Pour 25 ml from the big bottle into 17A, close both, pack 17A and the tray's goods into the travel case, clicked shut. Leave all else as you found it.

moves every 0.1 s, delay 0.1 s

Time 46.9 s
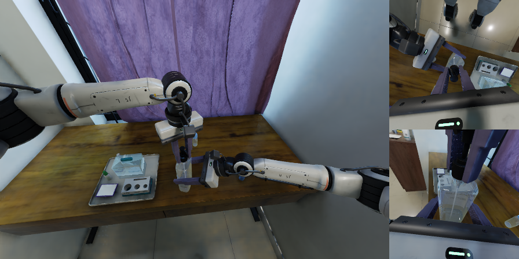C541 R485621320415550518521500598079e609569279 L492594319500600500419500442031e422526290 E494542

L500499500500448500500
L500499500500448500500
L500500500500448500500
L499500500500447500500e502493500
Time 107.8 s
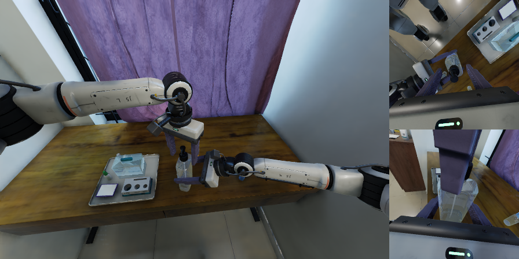C541 R485621321416550520523500597079e609568280 L492595319500600501411500546078e422525290 E494542

hold
hold
hold
hold
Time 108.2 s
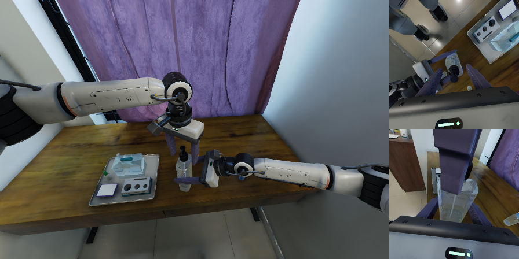C541 R485621321416550520523500597079e609568280 L492595319500600501411500546078e422525290 E494542

hold
hold
hold
hold
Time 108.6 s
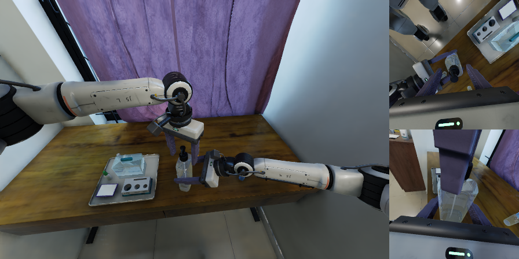C541 R485621321416550520523500597079e609568280 L492595319500600501411500546078e422525290 E494542

hold
hold
hold
hold
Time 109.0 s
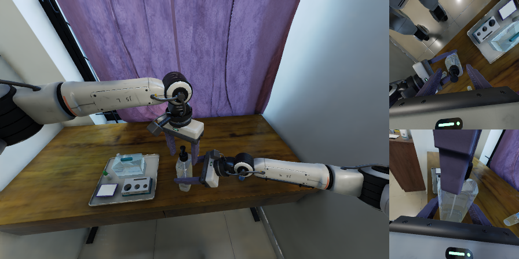C541 R485621321416550520523500597079e609568280 L492595319500600501411500546078e422525290 E494542

hold
hold
hold
hold
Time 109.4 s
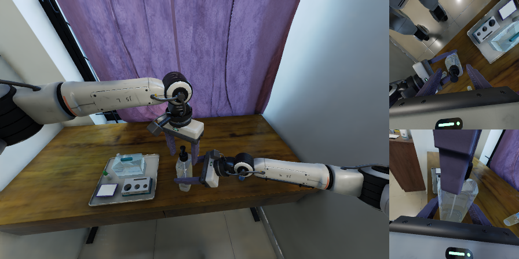C541 R485621321416550520523500597079e609568280 L492595319500600501411500546078e422525290 E494542

hold
hold
hold
hold
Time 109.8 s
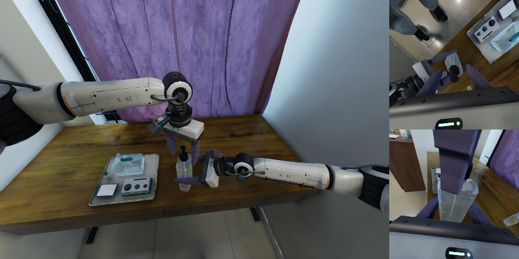C541 R485621321416550520523500597079e609568280 L492595319500600501411500546078e422525290 E494542

L500494500
L500487500
L500475500
L500464501
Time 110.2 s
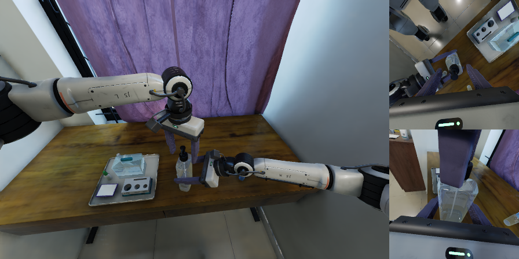C541 R485621321416550520523500597079e609568280 L492590319500600500411500546078e422524290 E494542

L499459500500498500500
L497459500500495500500
L493467499500488500500
L488478499500482500500
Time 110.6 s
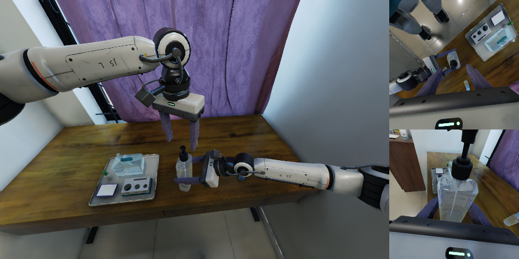C542 R482627324416550521524500597079e605574281 L488578322500600501409500542078e419521292 E494542

L485489499499476500500
R500499500 L482497498499471500500
R500496500 L481500498500469501500e484493492
R500491501 L481500498500469501500
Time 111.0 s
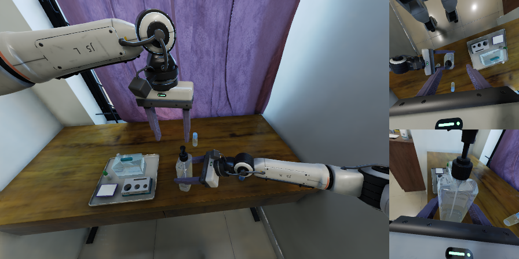C542 R482627324416550521524500597079e605574281 L481574322500600500400500504078e414518290 E494542

R503484505500501500500 L481500498500469500500
R508479510500502500500 L481500498500469500500
R514476519500504500500 L481500498500469500500
R520475528500507500500 L482500497500469500500
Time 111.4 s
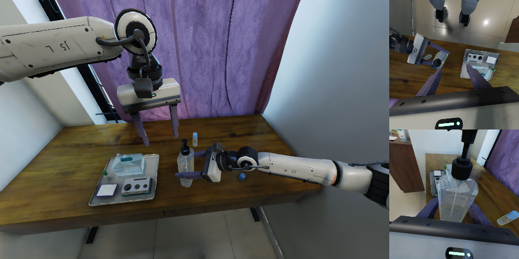C541 R488614324416550522525500597079e611565280 L475568318499600501411500455078e411510282 E494542

R525476535500509500500 L482500497500469500500
R528478539501509500500 L484500499500469499496
R529478540501509501500 L493500500501470495500e486497490
R530478541500510501500 L504500502502470491493
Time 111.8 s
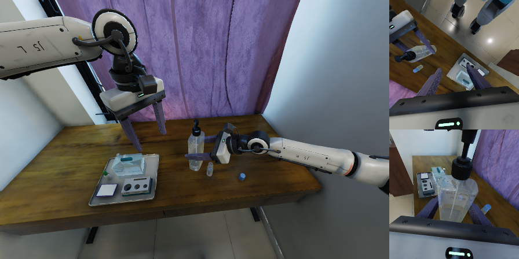C541 R499603340420550532537500593079e616559279 L468569317501600501441502419078e404509278 E494542

R530479541500510500500e506485500 L519500504504471485500
R530479541500510500500 L532500507506473479497
R530479540501510500500 L538499509506474475500
R531478540501510499500 L541499510505474473497
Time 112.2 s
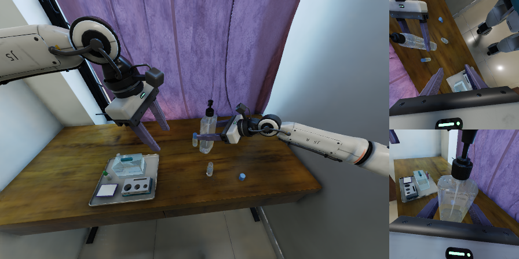C542 R510600361426550545552500585079e614559280 L475574323524596513482517403068e394516279 E494542

R531478540500510500500 L543502510504475472500
R530478540500510500500 L543505510503476471497
R530479540501511500500 L542508510502477470500
R530478540500511500500 L541511510502479469500
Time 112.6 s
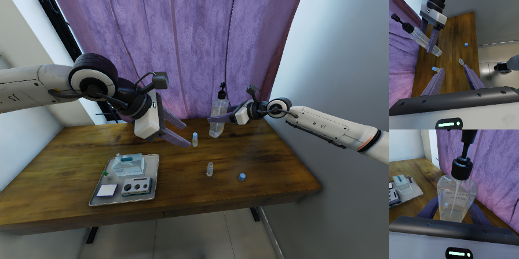C542 R524590379434550556565500576079e614556281 L494576327554578532528520406062e388525277 E494542

R530478540500510500500 L537512508501482471500
R530478540501510500500 L531510506500486475500
R531479540501510500500 L522506504500491482500
R531478539500510500500 L513504502501494488500
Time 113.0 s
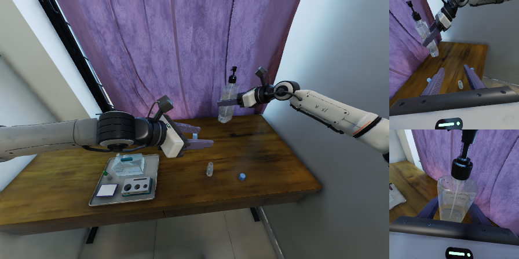C541 R541574397443550565576500566079e613546286 L512575328570551550558501418062e393540274 E494542

R531478539500510500500 L506502501
R530479538501510499500
R527480535501509499500 L500500501500500500500
R524483530500508500500
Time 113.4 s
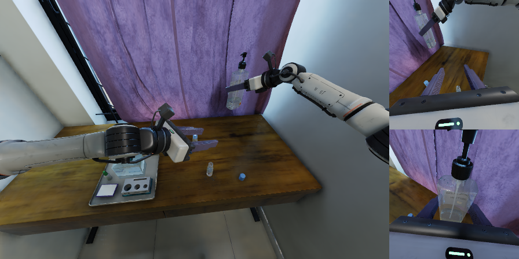C542 R551572414453550573584500554079e604548292 L511581330572547551558499419062e390550278 E494542

R517488521500506500500
R510492513501504500500
R505496506
hold
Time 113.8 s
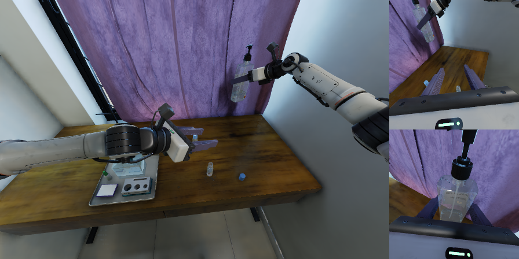C541 R559562420458550575587500549079e601539296 L514575328571547552560499420062e393544274 E494542

hold
hold
hold
R500501500 L500501500
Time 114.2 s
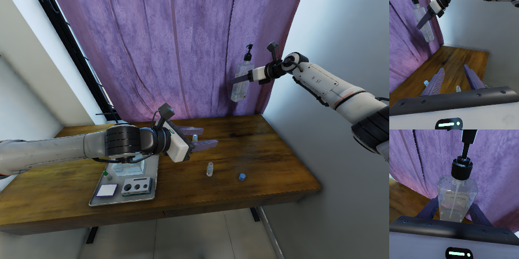C542 R558567422459550576588500547079e597545297 L511581331572547551558499419062e390550279 E494542

R500504500e501501500 L500504500e500501500
R499508499e501506500 L500509499e500506501
R500512499e501514500 L500514500e500512501
R500518500e500519500 L500518500e500518500
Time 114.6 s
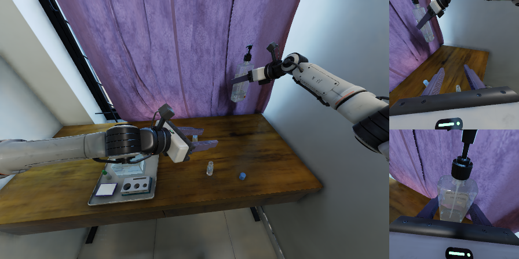C542 R558568423458550576588500548079e599544298 L513582331571547551559499419062e391549278 E494542

R500522500e500520500 L500521500e500522499
R500522500e500519500 L500522500e500521499
R500518500e500517500 L500520500e500519500
R500517500e500518500 L500519499e500518500
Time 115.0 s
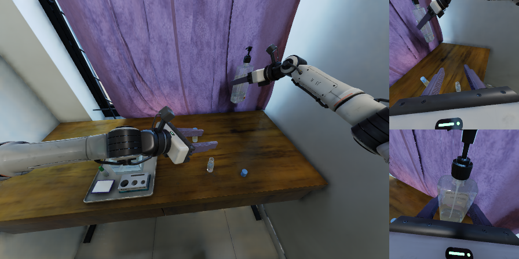C543 R558572418459550576588500548079e599547294 L513586327572547551559499419062e391552274 E494542

R500516500e500518500 L500517499e500517500
R500518499e500518500 L500517500e500518500
R500516499e500516500 L500516500e500517500
R500514500e500514500 L500515500e500515500
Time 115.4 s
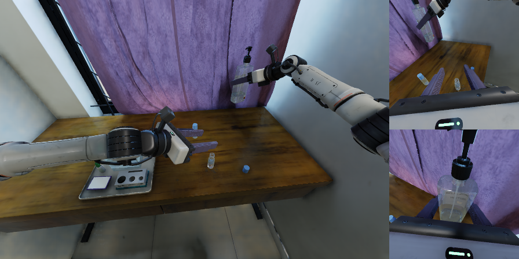C542 R558570421459550576588500548079e598545296 L512584329572547551559499419062e390551276 E494542

R500513500e500514500 L500514500e499514500
R500515500e500516500 L500516500e499516500
R500516500e500517500 L499517500e499517500
R500519500e500519500 L499519500e499519500
